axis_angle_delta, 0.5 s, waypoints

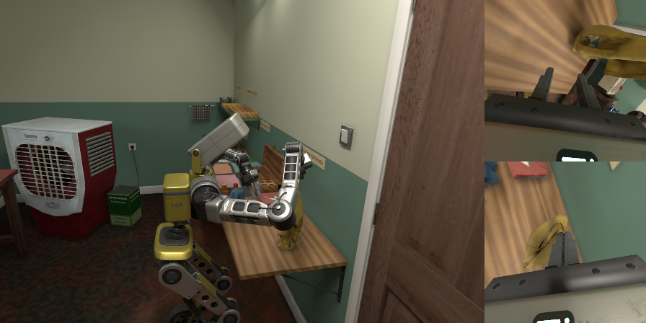R 480 -85 1107, 42 51 -75, 90 -10 43, 2. L 328 106 939, 27 -58 -77, 33 -69 64, 40. Base. Camera -30 -1246 1570, 19 93 -31, 98 -19 3

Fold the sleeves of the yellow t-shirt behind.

right position: -0.8 -0.8 8.7; rotation: 0.76 -0.66 0.00 8.7; gripper: 0.0
left position: 0.0 0.0 0.0
base: 0.0 0.0 0.0
